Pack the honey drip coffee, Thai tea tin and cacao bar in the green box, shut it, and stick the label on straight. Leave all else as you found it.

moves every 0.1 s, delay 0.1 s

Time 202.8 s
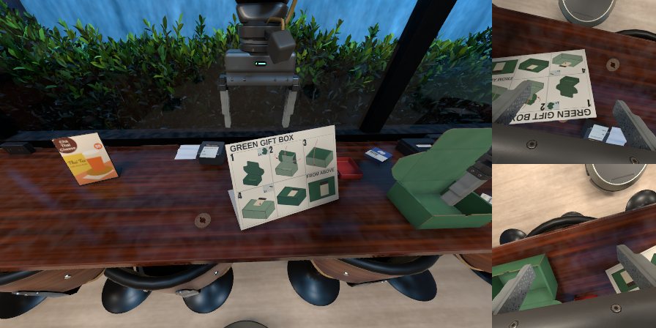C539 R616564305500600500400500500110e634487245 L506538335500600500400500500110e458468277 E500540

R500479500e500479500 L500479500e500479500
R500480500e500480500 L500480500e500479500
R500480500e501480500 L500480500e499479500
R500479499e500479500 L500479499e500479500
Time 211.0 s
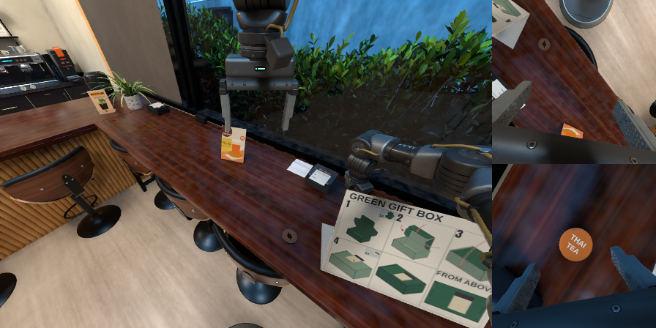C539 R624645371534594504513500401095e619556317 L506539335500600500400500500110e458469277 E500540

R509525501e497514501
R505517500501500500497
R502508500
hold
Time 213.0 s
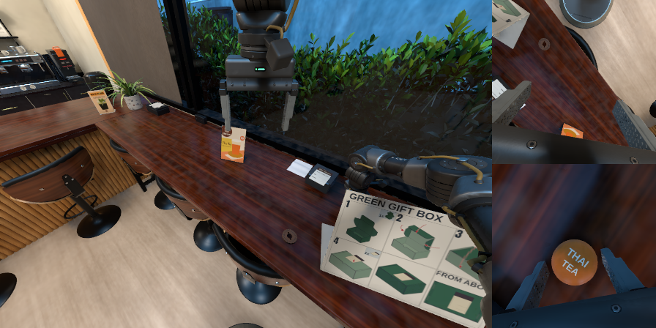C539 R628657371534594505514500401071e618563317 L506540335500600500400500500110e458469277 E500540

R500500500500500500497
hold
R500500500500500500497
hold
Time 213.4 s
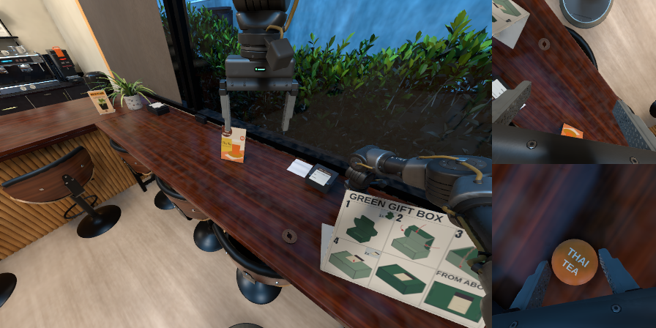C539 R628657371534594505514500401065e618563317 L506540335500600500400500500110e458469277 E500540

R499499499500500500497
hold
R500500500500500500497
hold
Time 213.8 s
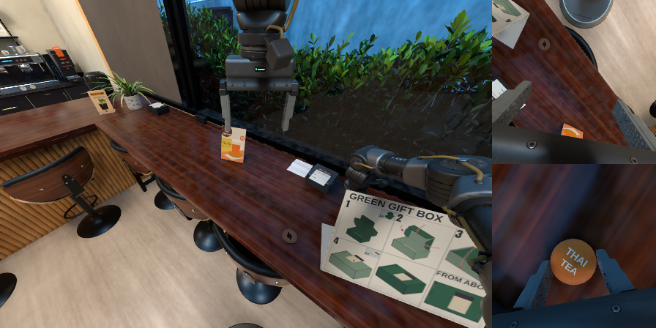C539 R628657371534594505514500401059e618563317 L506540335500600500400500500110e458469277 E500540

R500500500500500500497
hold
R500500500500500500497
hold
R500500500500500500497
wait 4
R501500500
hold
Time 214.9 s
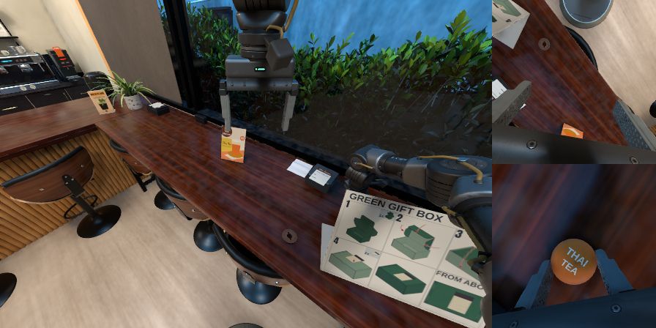C539 R628657371534594505514500401057e618563317 L506540335500600500400500500110e458469277 E500540

hold
hold
R500483500
R499466500500498500500
R496455504501490500500
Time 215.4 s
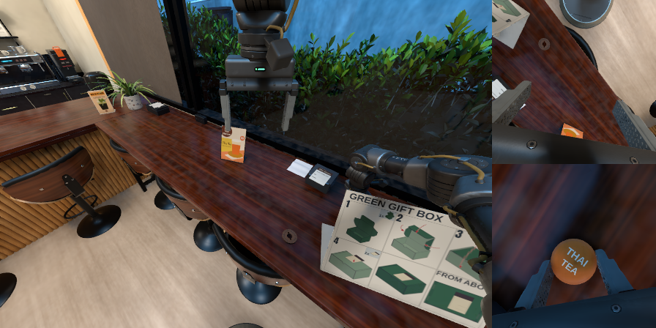C539 R628655371534594505514500401057e618561316 L506540335500600500400500500110e458469277 E500540

R491453506501481500500
R479454511502473501500
R468459514503469502500
R461463516504469501500e505476494
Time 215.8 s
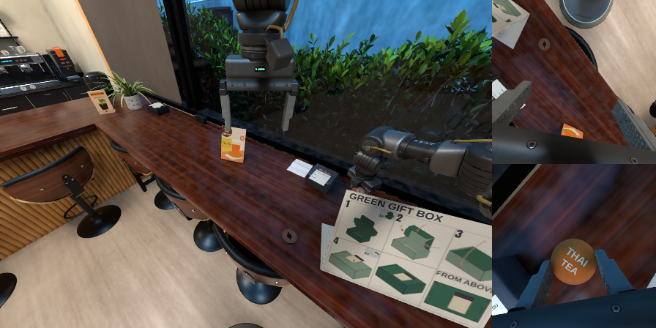C539 R624635374531594515539502408057e625549313 L506540335500600500400500500110e458469277 E500540

R459465515504471500500e500477497
R458466513502474500500
R457465511501476500500
R457464509500478499500
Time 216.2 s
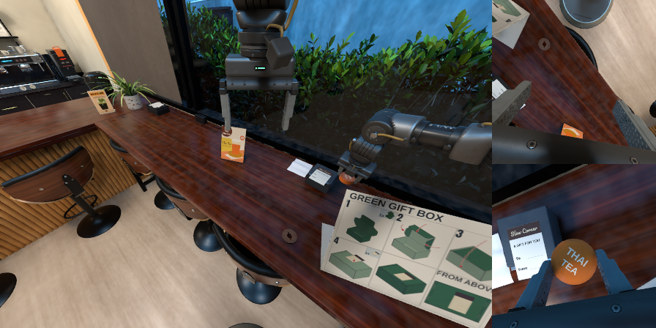C539 R606619380520593531574507433057e625538311 L506539335500600500400500500110e458469277 E500540

R460464506499482498500e480468507
R465466502497486497500e474463508
R473469498495491496500e473466507
R485482497496496498500e482480504
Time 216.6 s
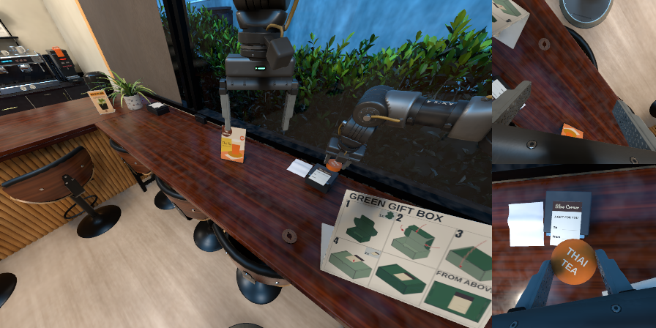C539 R589604383513593534590503457057e617526314 L506539335500600500400500500110e458469277 E500540

hold
R501500500
R502500500500500500500
B500500501
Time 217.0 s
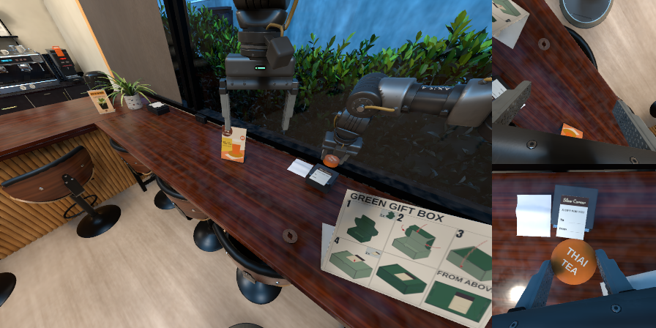C539 R586599382514594531592500460057e613521315 L506539335500600500400500500110e459469277 E500540

B497500506
B493500517
B488500529
R497498499 L497499497 B483499540
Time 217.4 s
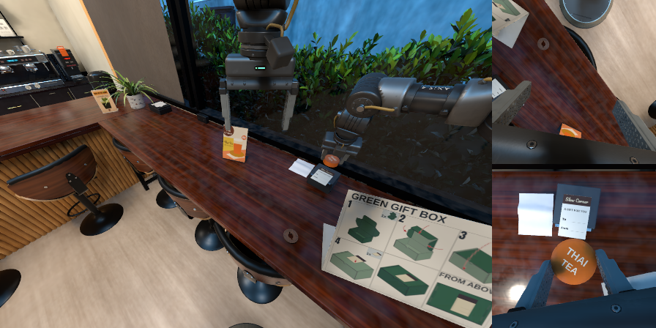C539 R585600382514594531592500460057e612521314 L506539334500600500400500500110e458469276 E500540

B478499551
R497498498 B474499559
L498499498 B471498566
R499499499 B469498573
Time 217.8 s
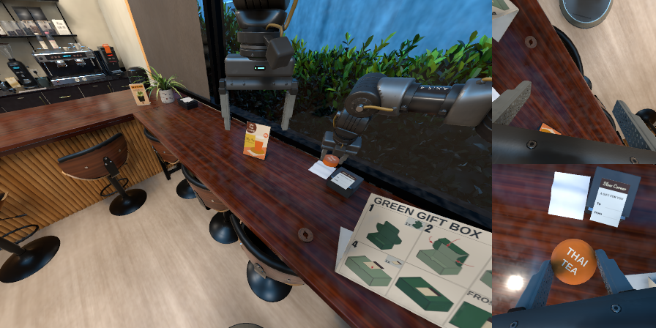C539 R585600382514594531592500460057e612521314 L506539334500600500400500500110e458468277 E500540

B468498574
B466498576
B466498577
B468498574
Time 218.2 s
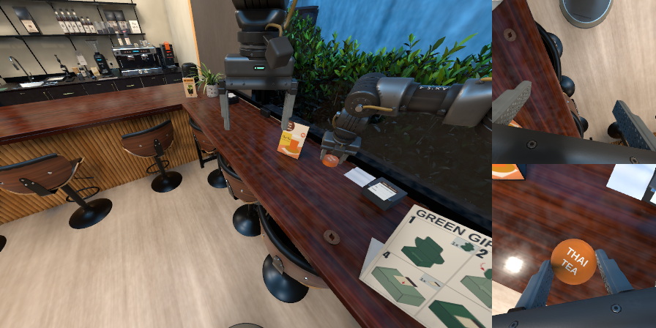C539 R585600383514594531592500460057e612521314 L506539334500600500400500500110e458468276 E500540

B469498571
B472498566
B475498557
B479499547
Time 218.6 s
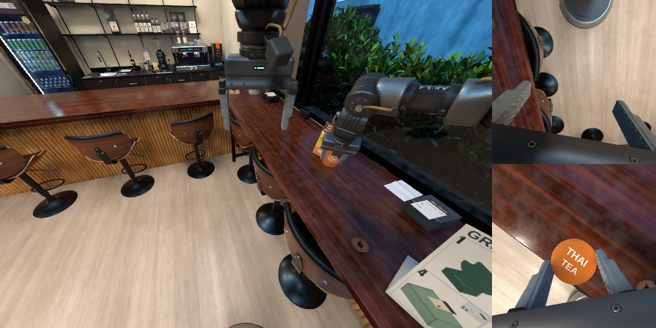C539 R585599383514594531592500460057e612521315 L506539335500600500400500500110e458468277 E500540

R502501500 B484499536
B489499526
R503501501 L503501502 B493499515
R503501501 L503501502 B496499504
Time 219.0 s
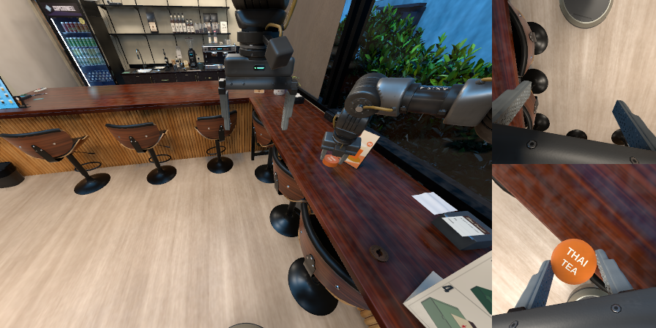C539 R585599383514594531592500460057e612521315 L506539335500600500400500500110e458468278 E500540

B494500499
R501500500 L501500500 B487500498
B479500497
B471500495
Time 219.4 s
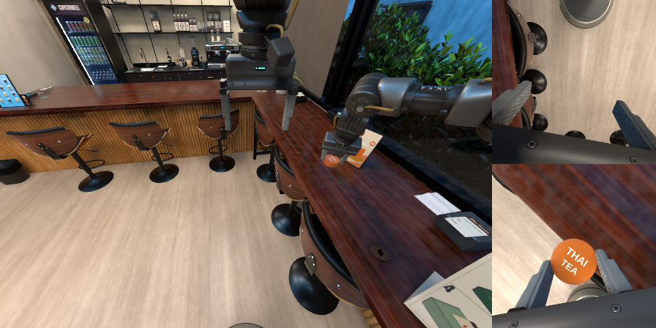C539 R586600382514594531592500460057e612521313 L506540334500600499400500500110e458468275 E500540

B465500493
B458500493
B451500492
B447500492
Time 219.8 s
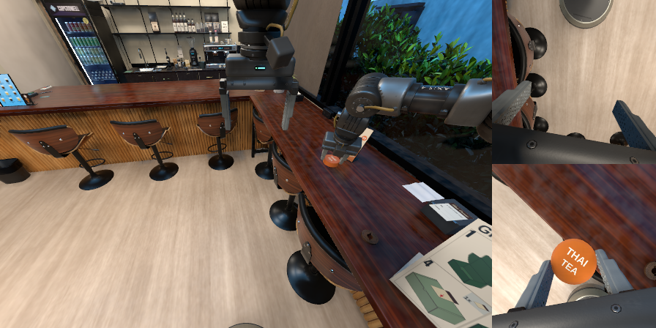C539 R586599382514594531592500460057e613521312 L506539335500600500400500500110e459469274 E500540

B442500491
B438500491
B434500491
B431501490
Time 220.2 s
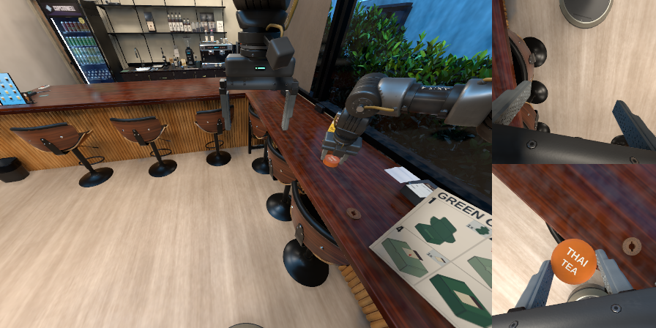C539 R586600382514594531592500460057e612521314 L506539334500600500400500500110e458468276 E500540

B429501489
B429501491
B428501492
B429501491
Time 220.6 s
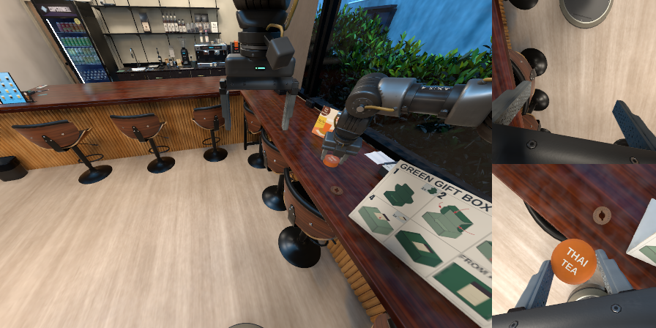C539 R586599382514594531592500460057e612521315 L506539335500600500400500500110e458469277 E500540

B431501491
B433500492
B437500493
B440500492
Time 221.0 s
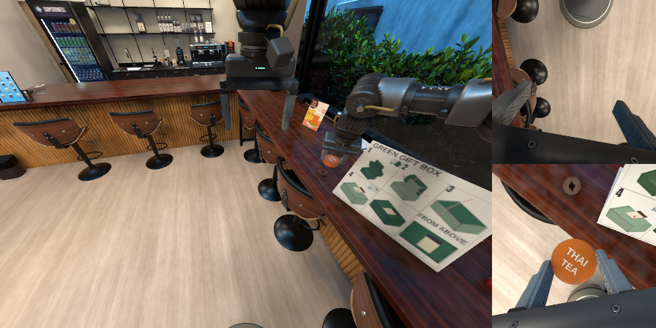C539 R586599383514594532592500460057e612521315 L506539335500600500400500500110e458469278 E500540

B446501491
B450500493
B456500495
B463500496
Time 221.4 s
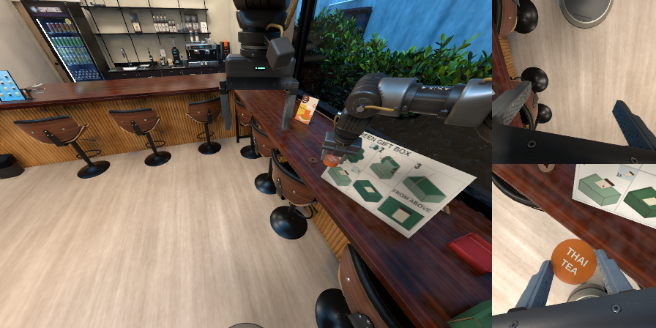C539 R586599382514594532592500460057e612521315 L506539335500600500400500500110e458469278 E500540

B469500495
B476500497
B484500497
B492500499
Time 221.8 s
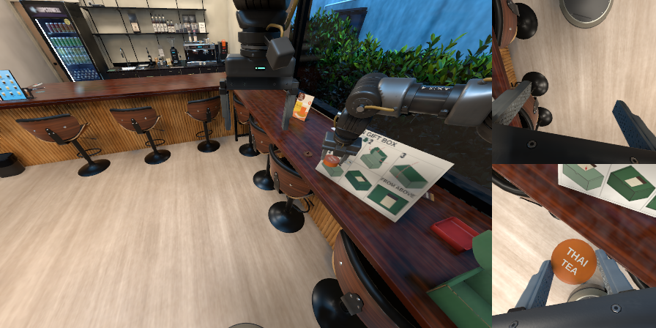C539 R586599383514594532592500460057e613521316 L506539335500600500400500500110e458469278 E500540

B498500498
B499500492
B499500481
B499500469
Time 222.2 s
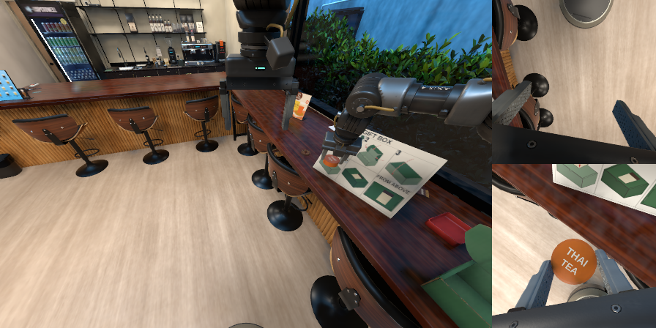C539 R586599382514594532592500460057e613521314 L506539335500600500400500500110e458469277 E500540

R503498496 L503498496 B498500459
B497500449
R503500498 B496500441
L501500500 B496500434
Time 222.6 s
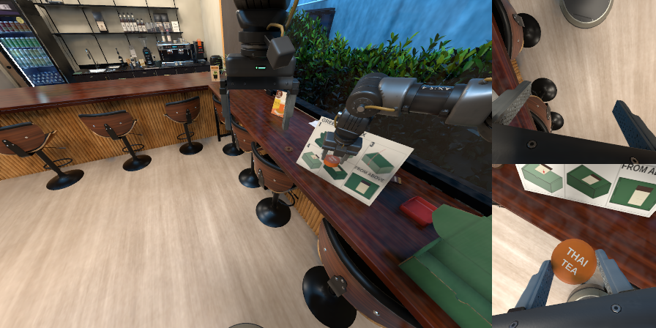C539 R586599382514594531592500460057e613521314 L506539334500600500400500500110e458469277 E500540

L500500500 B496500429
B495500425
R500499499 L500500499 B495500422
B495500421
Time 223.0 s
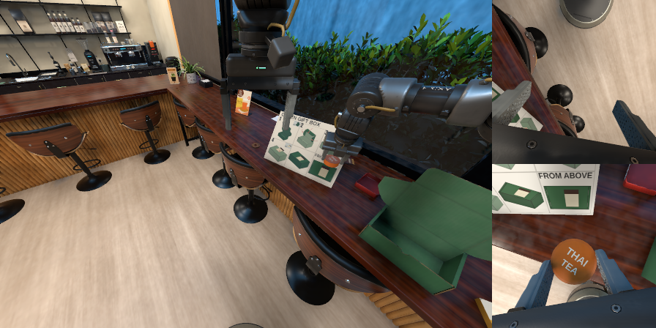C539 R586600382514594531592500460057e613521314 L506539334500600500400500500110e459469277 E500540

R501499498 B495500420
B495500423
B496500426
B496500433
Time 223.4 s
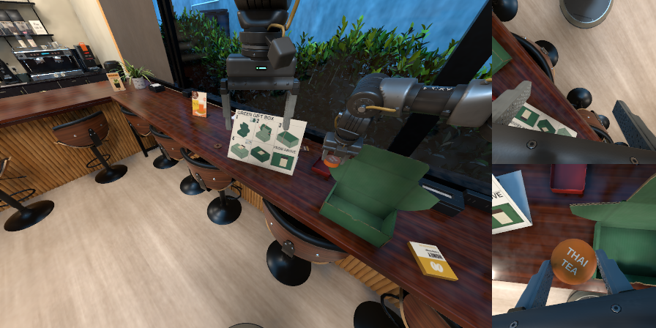C539 R586600382514594531592500460057e616521311 L506539335500600500400500500110e460469278 E500540

B496500438
R498499500 B496500446
R498499500 B497500455
B498500466
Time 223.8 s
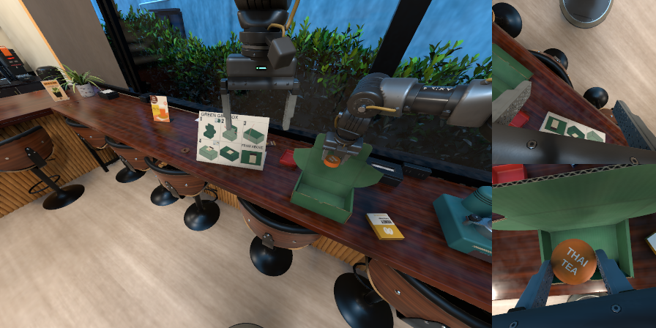C539 R586599382514594531592500460057e613521314 L506539335500600500400500500110e458469277 E500540

R498500501 L497500500 B498500476
B499500487
R496499501
hold
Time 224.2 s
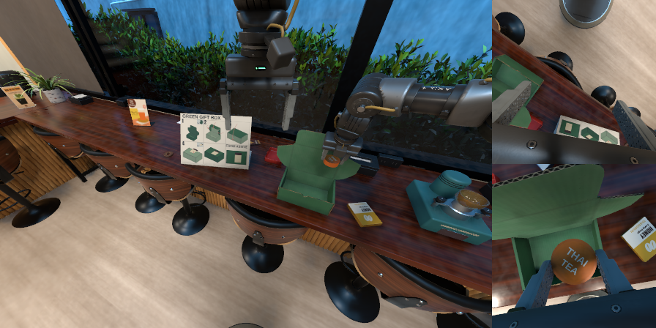C539 R586600382514594531592500460057e612521315 L506539334500600500400500500110e458469277 E500540

hold
hold
hold
R499521498
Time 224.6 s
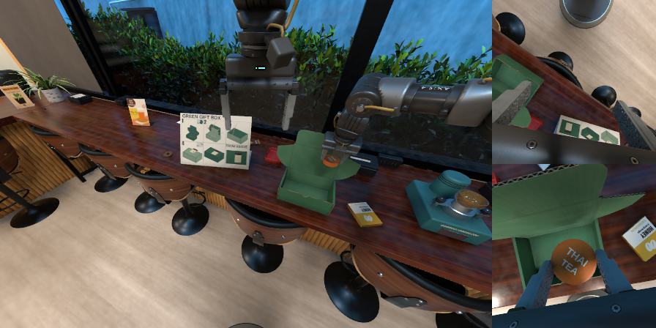C539 R586599382514594531592500460057e613521314 L506539334500600500400500500110e459469277 E500540

R498542497499500501500
R497551497499501501500
R497549499
R497545500501501500500
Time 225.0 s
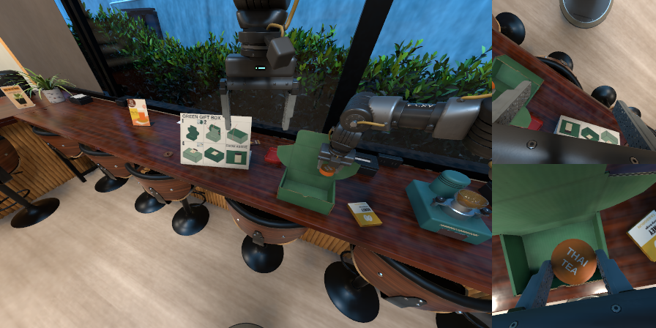C539 R585614381513594530591500459057e613529317 L506539334500600500400500500110e458469277 E500540

R498538501
R498521500
R499507499
hold
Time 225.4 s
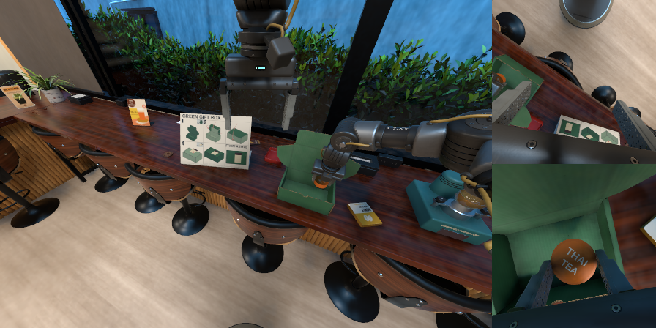C539 R584630381514594531591500459057e612539320 L506539334500600500400500500110e458469277 E500540

hold
hold
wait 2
R501499500
Re499496500
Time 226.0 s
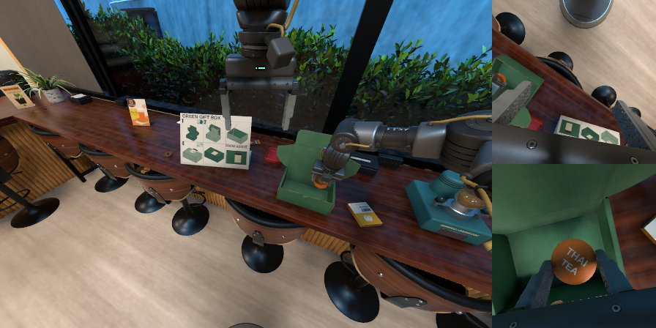C539 R584630382514594531591500459057e612539320 L506539334500600500400500500110e458469277 E500540

R500499499
hold
hold
R502516502
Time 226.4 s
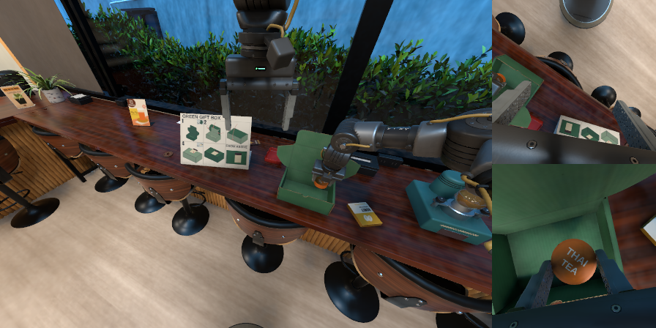C539 R584630381514594531591500459057e612538320 L506539334500600500400500500110e458469277 E500540

R504532504500499499500
R505540505
R505538505501499500500
R505535504501499500500
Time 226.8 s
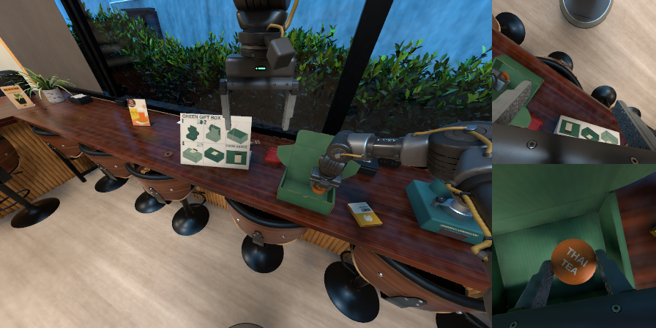C539 R586643383514594531591500460057e611546321 L506539334500600500400500500110e458469277 E500540

R503529503
R502522503
R501515502500499500510
R500507501
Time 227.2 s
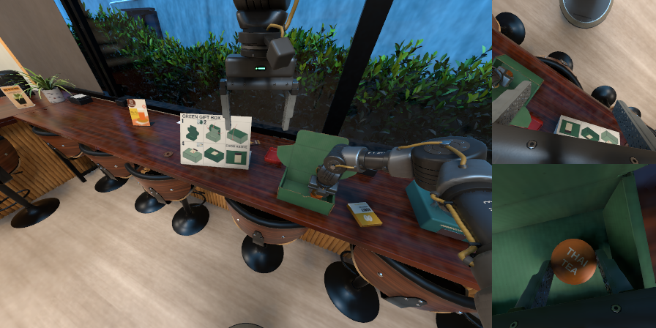C539 R587654385514594531592500460057e609555322 L506539334500600500400500500110e458469277 E500540

R500502500
hold
hold
hold
R499480499
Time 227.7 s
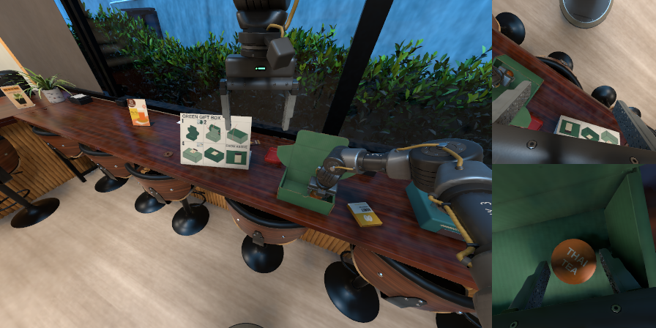C539 R587656385514594531592500461067e609556323 L506539334500600500400500500110e458469277 E500540

R497461498e505471498 Le500500499
R494452495
R492453491500499499517
R496455488500493498500
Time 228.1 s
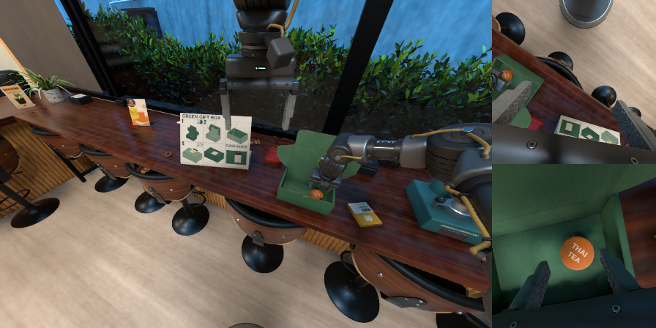C539 R586640383514594532592500461067e611547321 L506539334500600500400500500110e458468277 E500540

R505460484501487497538
R522474479500482498500
R538489474500480501500
R547501472499482503500e552502455
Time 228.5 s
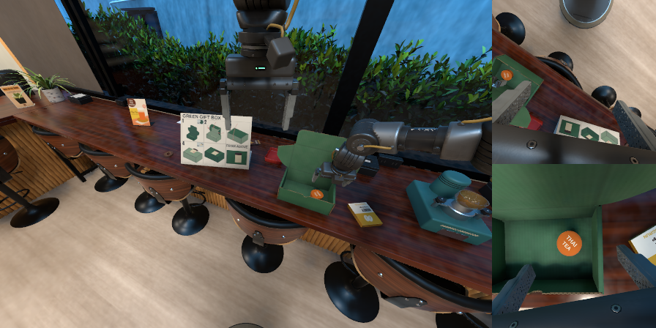C539 R591626376509593535598497481110e621536314 L506539334500600500400500500110e459468277 E500540

R549506472499485503500
R547510474499488502500e540517456
R545513477499491501500
R545517478500493500500
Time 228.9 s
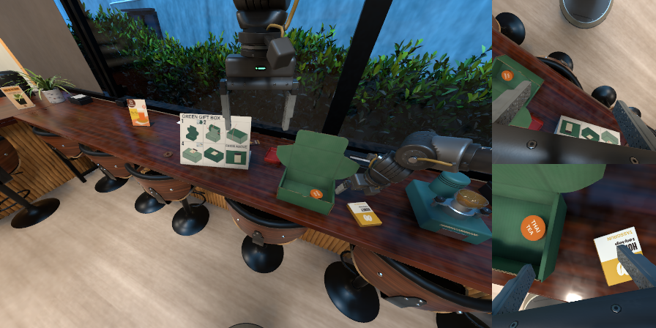C539 R609628366499594535600501501110e641539295 L506539334500600500400500500110e458469277 E500540

R545519479500494499500
R543519481499496499500
R535516485499498499500
R521510491500499499500e507512487
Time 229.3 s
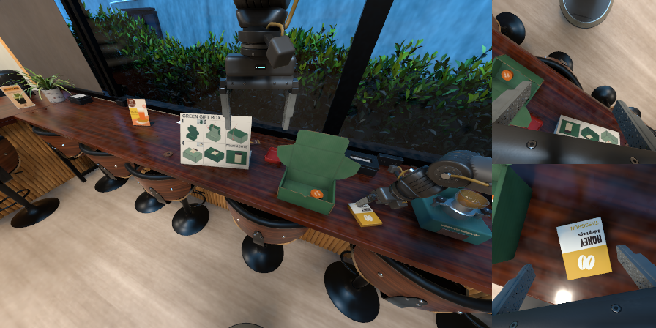C539 R630637356496594534599500510110e650546280 L506539335500600500400500500110e458468277 E500540

R505503498e503507494
R499500500
hold
hold
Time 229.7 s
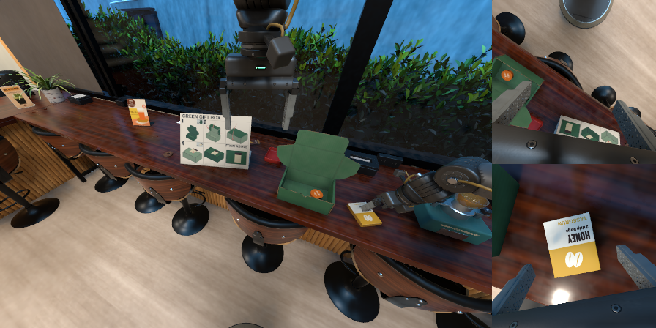C539 R634638355497594534599499511110e652549277 L506539334500600500400500500110e458468277 E500540

hold
R498517502500501501500
R495534504
R495538508
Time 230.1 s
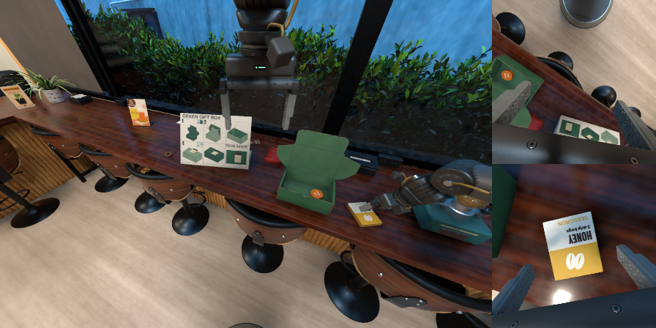C539 R633641355496594534599500510110e652550278 L506539335500600500400500500110e458468277 E500540

R496535510500501500500
R498527509
R499518506500500500497
R500509502
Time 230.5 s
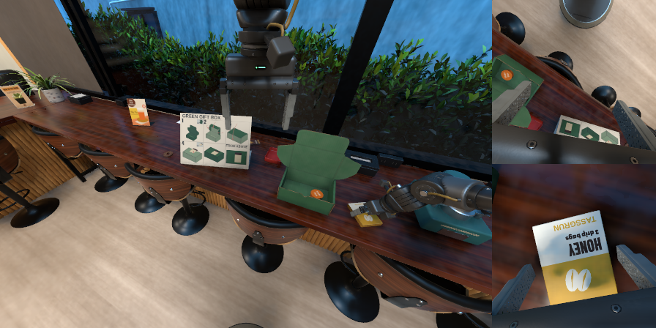C539 R632657359497594534600500509110e648556285 L506539334500600500400500500110e458468276 E500540

R500502500
R500500499500500500497
hold
R500500500500500500497
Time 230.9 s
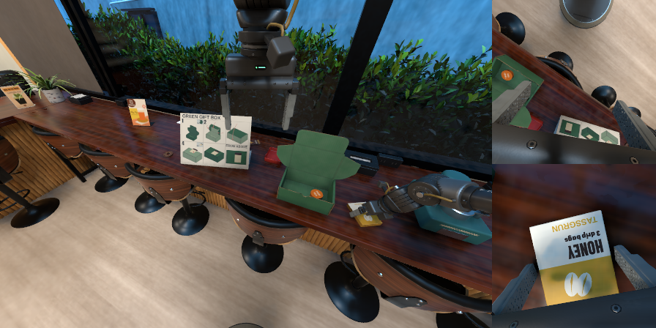C539 R632658359496594534600500510104e647557287 L506539334500600500400500500110e458468277 E500540

hold
R500499500500500500497
hold
R499499500500500500497
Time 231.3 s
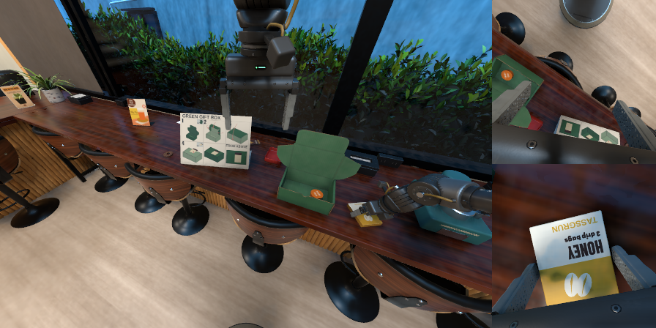C539 R632658359496594534600500510098e647557286 L506539334500600500400500500110e458468277 E500540

R499500500
R500500500500500500497
hold
R500500500500500500497
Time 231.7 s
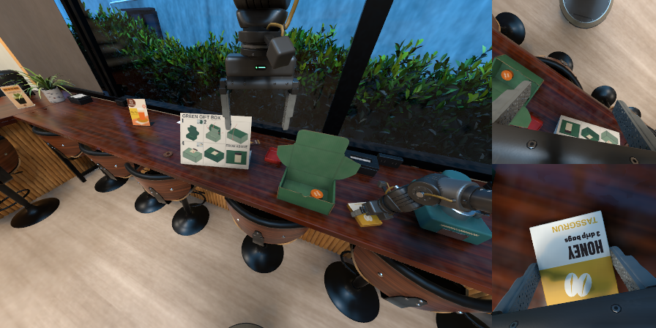C539 R632658359496594534600500510092e647557286 L506539334500600500400500500110e458468277 E500540

hold
R499500500500500500497
hold
R500500500500500500497
R500500500500500500497
R500500499500500500497
R500500499500500500497
R500500500500500500497
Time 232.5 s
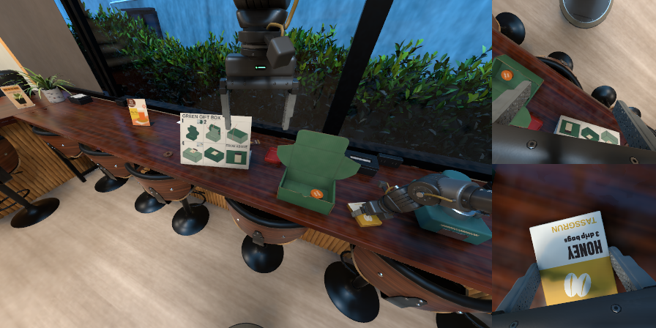C539 R632658359496594534600500510088e647557286 L506539334500600500400500500110e458468277 E500540

hold
R500497500500500500497
R500481500
R499462500500501500500e506480491
R492451501501505502500e505476490
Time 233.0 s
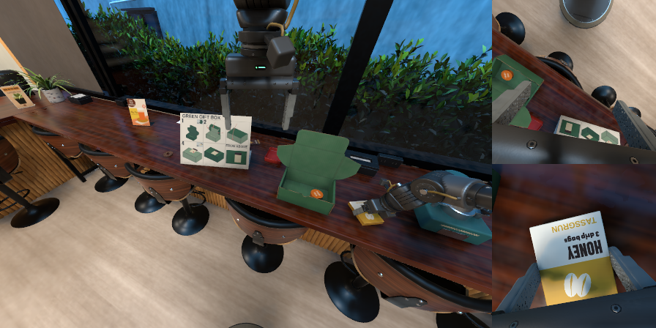C539 R632653359496594534600501509088e648556285 L506539334500600500400500500110e458468276 E500540

R483447503502509504500
R470453507502511503500
R459463512502510501500
R450474517502509499500
